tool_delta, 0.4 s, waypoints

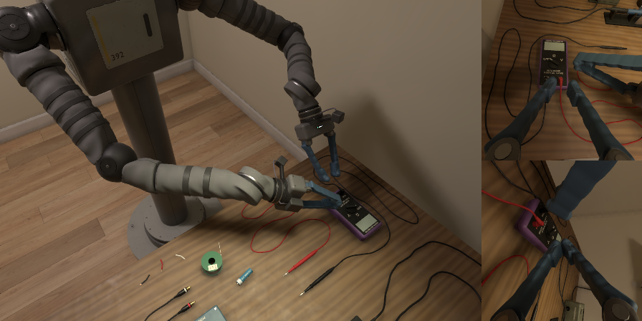R 246 710 477, 92 38 6, 38 -93 2, 0. L 242 691 556, 33 73 -60, -88 0 -48, 21. Camera 798, -1 75 66, 100 1 0

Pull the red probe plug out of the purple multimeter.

R500498504500500500501 L494500560500500500500
